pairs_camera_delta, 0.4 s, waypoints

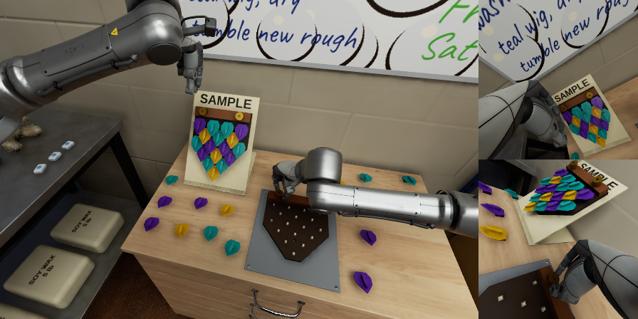R 132 102 743, 0 73 69, -42 -62 66, 9, tips 16 33 134, 17 68 134, 7 48 68, -11 47 60. L -105 -172 567, 0 72 69, -9 69 -72, 5, tips 17 -35 122, 19 -66 124, 7 -47 80, -11 -44 71. Base. Camera 631, 0 -72 -69

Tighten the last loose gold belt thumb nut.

R: position x=-2 y=+0 z=+1 rotation rx=+0.0 ry=-1.5 rz=-2.0 grip=+1 thumb thumb_x=+0 thumb_y=-1 thumb_z=+0 index index_x=+0 index_y=+1 index_z=+0 middle middle_x=+0 middle_y=+0 middle_z=+0 ring ring_x=+0 ring_y=+0 ring_z=+0 | L: position x=+0 y=+0 z=+0 rotation rx=+0.0 ry=+0.1 rz=-0.1 grip=-1 thumb thumb_x=+0 thumb_y=+0 thumb_z=+0 index index_x=+0 index_y=+0 index_z=+0 middle middle_x=+0 middle_y=+0 middle_z=+0 ring ring_x=+0 ring_y=+0 ring_z=+0 | base forward=+0 left=+0 turn_left=+0.0
